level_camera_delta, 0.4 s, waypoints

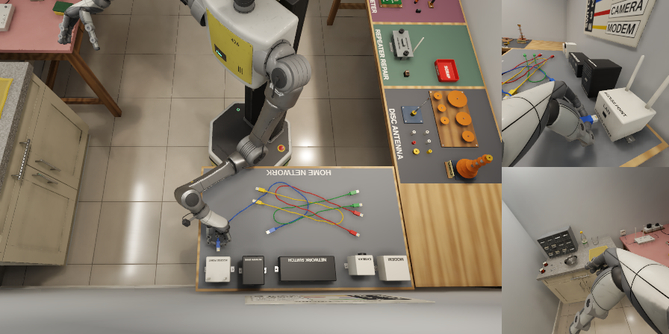R -555 842 727, -16 63 -76, -96 8 27, 104, tips 9 -10 133, 25 112 135, 7 113 135, -11 113 131. L -105 1241 111, -5 76 -65, -100 -1 6, 1, tips 18 -39 122, 19 -64 124, 7 -49 67, -11 -47 60. Base. Camera 1277, 2 94 33, 100 -2 0

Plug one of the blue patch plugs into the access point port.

R500500500500500500500 L501500496496501499499t501487495i502512494m500501501r500500500 B500500500
